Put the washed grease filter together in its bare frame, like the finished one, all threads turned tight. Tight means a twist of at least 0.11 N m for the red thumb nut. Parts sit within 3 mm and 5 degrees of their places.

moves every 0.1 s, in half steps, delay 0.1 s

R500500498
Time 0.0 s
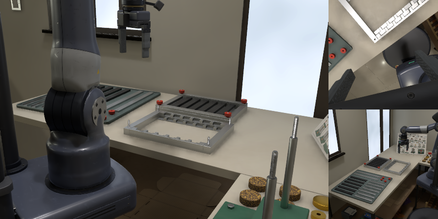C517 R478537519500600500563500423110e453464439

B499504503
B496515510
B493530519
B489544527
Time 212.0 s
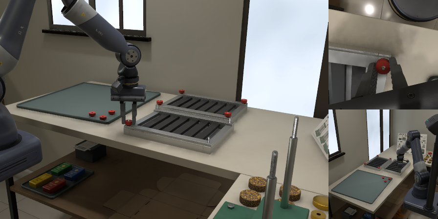C517 R473596526500600500400500505024e420477504

hold
hold
hold
R498494500
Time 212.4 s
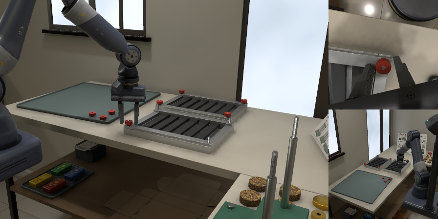C517 R473597526500600500400500506038e420477504

R496478506
R492460516500498500500
R484458536500488500500
R475468554500478500500
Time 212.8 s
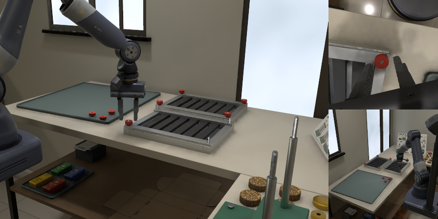C517 R471590530500600500400500502038e415475504

R473482558500472500500
R473492556500466500500
R477498550500464500500
R478500548502464500500
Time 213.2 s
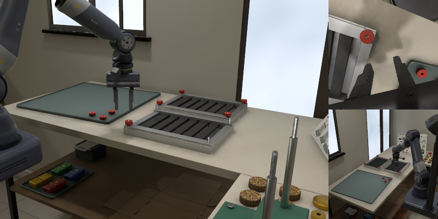C517 R466588542500600499402500479038e412474508

R480500546502464500500
R480498546500464500500
R480498548500462500500
R478500546500464500500
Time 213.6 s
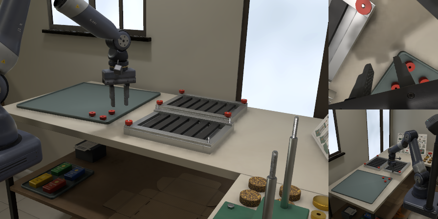C517 R462587551500600500410500456038e410475513

R478500548502464500500
R477500552502464500500
R475502556500466500500
R471506558500470500500
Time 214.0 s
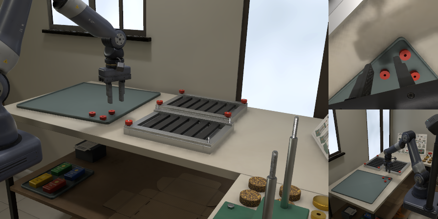C517 R456588564500600500428500431038e409476518

R475512550500482500500
R482514538
R492510520
hold
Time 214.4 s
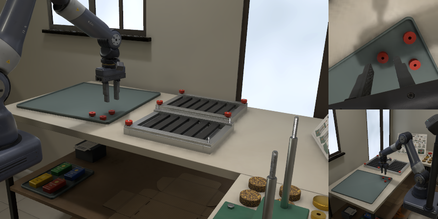C517 R452591573501600500434500425038e409479523

hold
hold
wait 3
R500498496
hold
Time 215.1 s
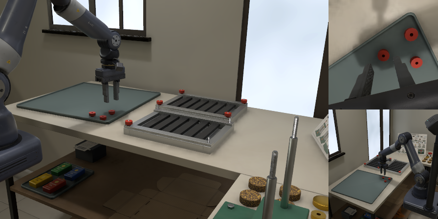C517 R452590572500600500433500425038e409478523

hold
hold
R500526498
R500552498
R500560498
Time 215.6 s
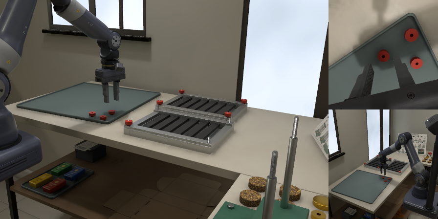C517 R452594572500600500433500425038e411481526

R500548500
R498530500502500500500
R498514498
hold
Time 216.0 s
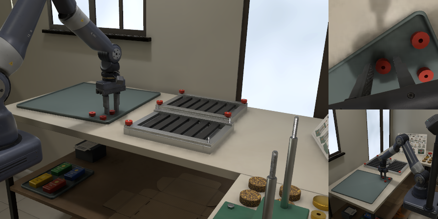C517 R452604572500600500433500425038e413484529

hold
R500498498500500500462
hold
hold
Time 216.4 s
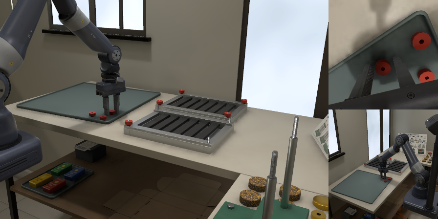C517 R452604572500600500433500425025e414484528

hold
hold
hold
R502476498
R506450494500498500500
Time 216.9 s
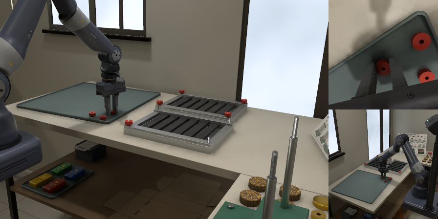C517 R452603572500600500433500425024e413483528

R522432478500484500500
R540430460500466500500
R559448441500450500500
R573474429500440500500
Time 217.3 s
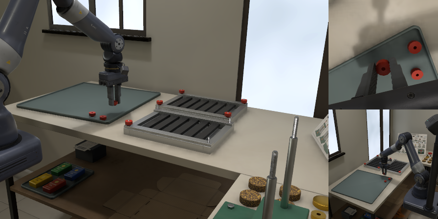C517 R460589564500600501452501412024e412478519

R579492423500432500500
R581498423498428500500
R577500423498426500500
R577500427500424500500
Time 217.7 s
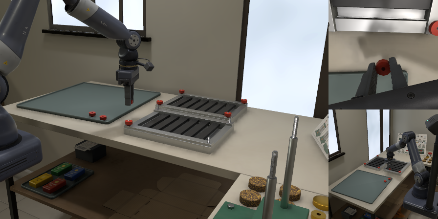C517 R476588550500600500495500400024e420479513

R573500429500426500500
R571500431500426500500
R571500431500426500500
R571498431500426500500
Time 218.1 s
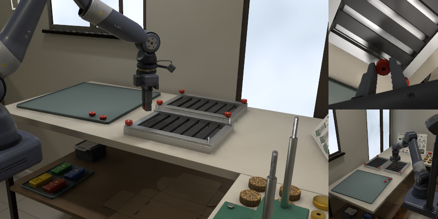C517 R494588533499600501554501416024e429483507

R571498431500426498500
R575500427500424498500
R575500427500426500500
R579500425500426500500
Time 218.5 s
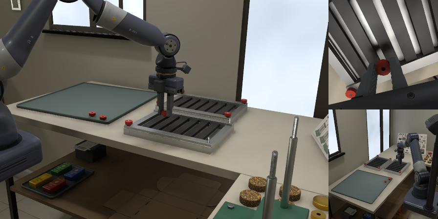C517 R510588518499600500590501457024e438490501

R579500423500430498500
R581500421500434498500
R577500427500442498500
R569504435500454498500
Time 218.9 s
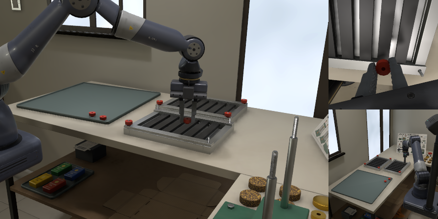C517 R526588503499600500600501499024e449501493

R551512451498474498500
R532516466
R514510484500498500500
hold
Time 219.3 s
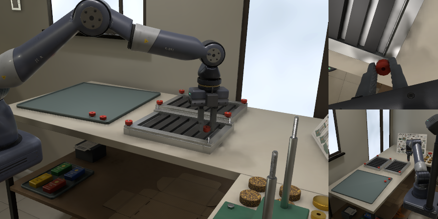C517 R536591494500600500599500516024e455510490

hold
hold
hold
hold
R496498504
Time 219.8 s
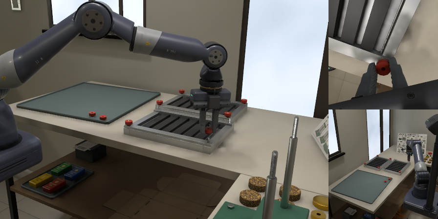C517 R536591494500600500599500516024e455510490

hold
hold
hold
R498498496
R500500492
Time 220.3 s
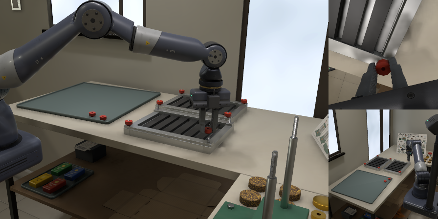C517 R536591494500600500599500516024e455509490

R500502490
R500502490
R500502490
R500504492500504500500
